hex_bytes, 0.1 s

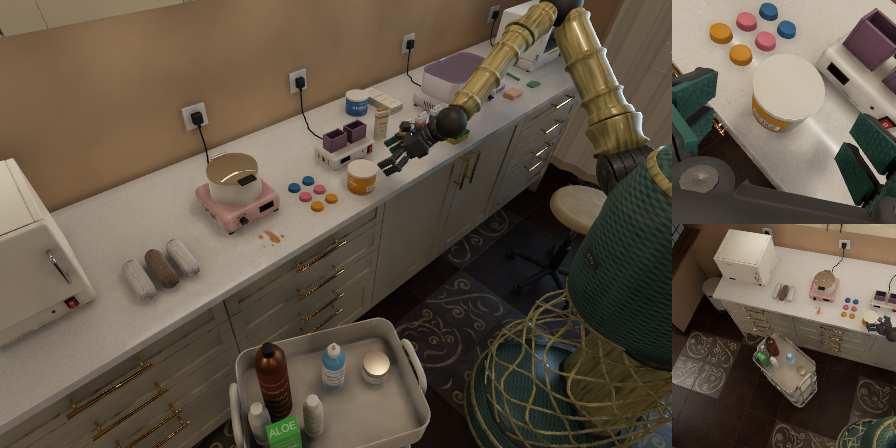R 168 719 1043, -72 67 18, 24 -1 97, 112. Camera 1763, 1 69 72, 100 -2 0

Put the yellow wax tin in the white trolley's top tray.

7F982488F8127CC7EB002
